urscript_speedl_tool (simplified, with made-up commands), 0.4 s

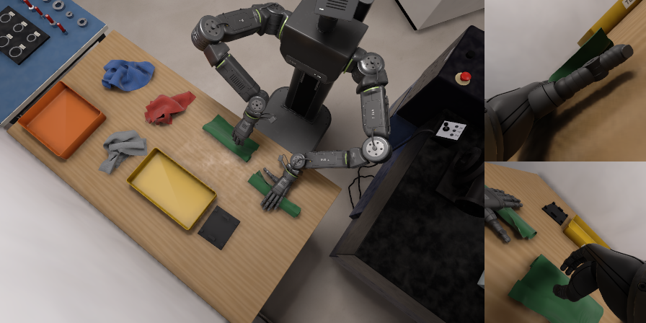R 8 1182 447, 0 100 0, -63 0 -78, 27, tips 12 20 104, 18 59 105, 3 59 105, -11 59 102, -23 61 92. L 126 1306 232, -25 91 -33, 57 42 71, 81, tips 103 -4 28, 22 -122 81, 4 -129 85, -15 -122 82, -34 -105 70. Base. Camera 2095, 0 96 28, 100 0 0

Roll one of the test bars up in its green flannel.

right: speedl(in_tool([0.000, 0.000, 0.000, 0.00, 0.00, 0.00]), a=5)
right: rq_move(171)
right: set_thumb([0.000, 0.000, 0.000])
right: set_index([0.000, 0.000, 0.000])
right: set_middle([0.000, 0.000, 0.000])
right: set_ring([0.000, 0.000, 0.000])
right: set_little([0.000, 0.000, 0.000])
left: speedl(in_tool([0.001, -0.002, 0.001, 0.00, 0.00, 0.00]), a=5)
left: rq_move(0)
left: set_thumb([0.000, 0.000, 0.000])
left: set_index([0.000, 0.000, 0.000])
left: set_middle([0.000, 0.000, 0.000])
left: set_ring([0.000, 0.000, 0.000])
left: set_little([0.000, 0.000, 0.000])
set_base([0.000, 0.000, 0.000])
